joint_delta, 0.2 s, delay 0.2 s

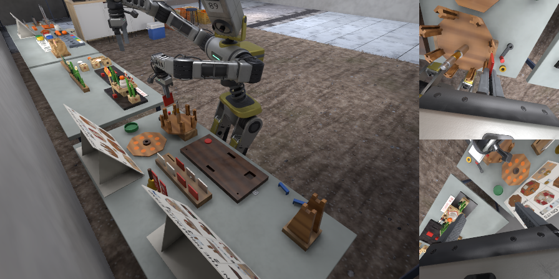R joints 127 26 -104 57 117 -110 52, 510 -210 472, 0 0 -100, 34 94 0, 110. L joints 98 -10 -100 79 106 -79 -80, 353 -136 192, -10 -2 -100, 25 -97 0, 4. Torso joints 436. Base. Camera 623 1008 800, -33 -70 -63, -90 43 -1

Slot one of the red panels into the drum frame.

L491500494500492506500496 B500500500
